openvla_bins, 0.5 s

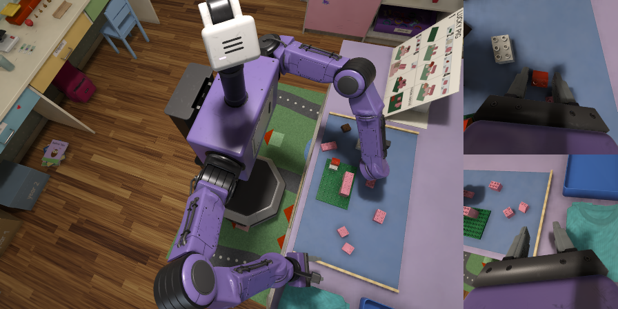R 282 379 821, 79 24 56, -3 93 -37, 48. L 593 29 1040, 47 -8 88, 72 60 -34, 48. Base. Camera 1077, -13 -37 -92

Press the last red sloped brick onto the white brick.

128 128 128 128 128 128 131 127 126 123 128 128 128 0 128 128 128
